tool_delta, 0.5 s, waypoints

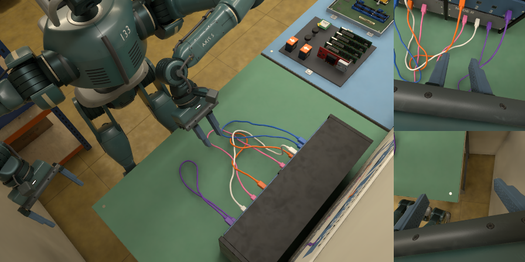R -416 775 237, 46 85 -24, -45 0 -89, 110. L -23 732 390, 41 82 -40, -70 0 -72, 34. Base. Camera 1807, -8 87 49, 100 9 0

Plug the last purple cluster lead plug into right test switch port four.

done
